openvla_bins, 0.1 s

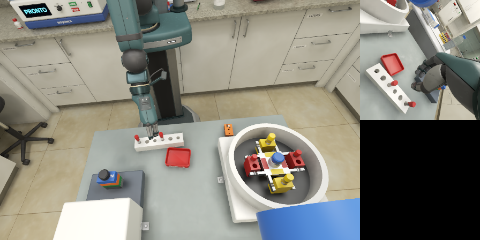R -100 34 634, -5 63 78, 25 76 -60, 25, tips 15 27 124, 23 67 126, 7 67 126. Base. Camera 669, -8 -59 -80

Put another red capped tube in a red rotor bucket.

115 130 136 128 132 134 66 128 128 128 128 128 128 128 128 128 128 128 128
